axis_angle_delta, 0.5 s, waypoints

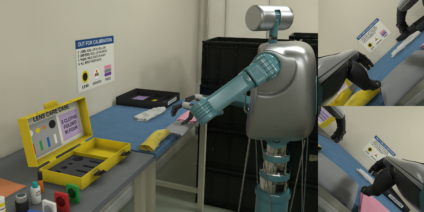R 488 -102 907, 63 6 -78, 77 7 63, 49, tips 15 15 124, 21 79 125, 4 79 126. L 490 73 906, 62 -6 -78, -78 7 -63, 49, tips 15 -15 124, 21 -79 125, 4 -79 125. Base. Camera -141 1791 1462, 38 -89 -26, -92 -40 1

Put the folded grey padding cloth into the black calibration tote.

right position: -4.6 1.1 -3.7; rotation: 0.11 -0.97 0.22 11.0; gripper: 5.1; thumb: 0.0 -0.2 0.0; index: 0.0 0.1 0.0; middle: 0.1 0.1 0.0
left position: -4.8 0.9 -3.7; rotation: -0.09 -0.97 -0.23 11.3; gripper: 5.1; thumb: 0.0 0.1 0.0; index: 0.0 -0.1 0.0; middle: 0.0 -0.1 0.0
base: 0.0 0.0 0.0
